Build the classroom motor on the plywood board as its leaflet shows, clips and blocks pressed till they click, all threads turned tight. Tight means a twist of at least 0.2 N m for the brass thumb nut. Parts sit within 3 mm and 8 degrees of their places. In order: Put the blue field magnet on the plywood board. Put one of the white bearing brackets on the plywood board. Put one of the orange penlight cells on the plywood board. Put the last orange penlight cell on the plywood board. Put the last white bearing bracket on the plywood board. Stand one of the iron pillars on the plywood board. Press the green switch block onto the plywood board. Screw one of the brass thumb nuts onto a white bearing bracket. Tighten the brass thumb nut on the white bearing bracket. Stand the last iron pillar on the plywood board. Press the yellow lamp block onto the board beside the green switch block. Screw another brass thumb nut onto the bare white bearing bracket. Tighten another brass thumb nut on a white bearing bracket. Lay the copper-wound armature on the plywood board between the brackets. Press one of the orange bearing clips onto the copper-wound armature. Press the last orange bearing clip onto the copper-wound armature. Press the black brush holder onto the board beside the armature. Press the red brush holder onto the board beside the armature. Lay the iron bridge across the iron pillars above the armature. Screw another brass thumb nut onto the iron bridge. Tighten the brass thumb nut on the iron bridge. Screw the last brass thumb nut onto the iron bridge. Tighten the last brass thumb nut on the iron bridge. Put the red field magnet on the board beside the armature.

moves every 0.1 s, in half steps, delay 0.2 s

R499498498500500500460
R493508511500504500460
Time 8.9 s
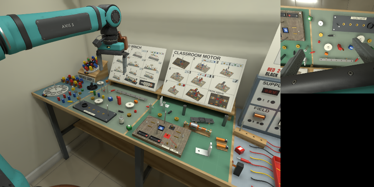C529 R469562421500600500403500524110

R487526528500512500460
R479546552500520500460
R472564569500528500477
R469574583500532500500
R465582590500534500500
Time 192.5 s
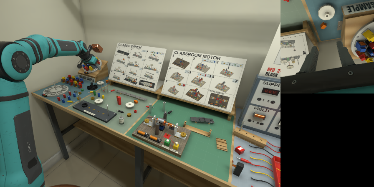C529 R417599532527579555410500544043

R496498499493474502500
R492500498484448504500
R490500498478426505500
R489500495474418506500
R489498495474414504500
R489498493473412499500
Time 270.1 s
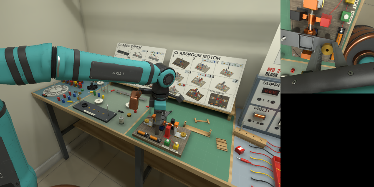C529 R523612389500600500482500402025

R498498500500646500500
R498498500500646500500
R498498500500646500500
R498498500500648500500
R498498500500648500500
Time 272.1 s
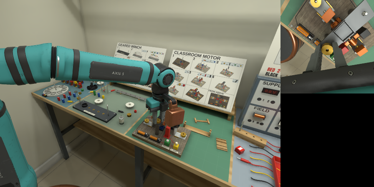C529 R523612389500600500594500535025

R499498498500620500500
R499498498500576500500
hold
hold
hold
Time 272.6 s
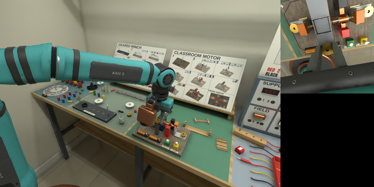C529 R523613389500600500585500447025

hold
R497498497500500500510
R497498497500500500507
hold
hold
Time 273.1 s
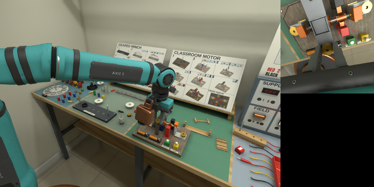C529 R523613389500600500582500443034

R498496500500492500500
R498496500500452500500
R498498500500408500500
R498498500500374500500
R498498500500360500500
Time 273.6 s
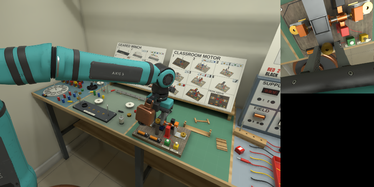C529 R523612389500600500586500448032

R499496498500356500500
R499496498500354498500
R499496498500354498500
R496498499500354498500
R496498499500354500500
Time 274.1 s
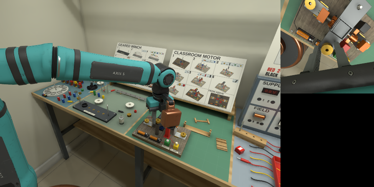C529 R523613389499600500595501531032

R498498500500354500500
R499498498500354500500
R499498498502354499500
R498496500502354499500
R498496500502354500500
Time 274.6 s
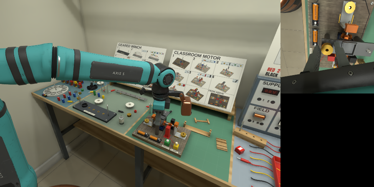C529 R523613389500600499511501599032

R498496500500354500500
R499498498500354500500
R499498498500356500500
R497498497500356500500
R498498500502354500500
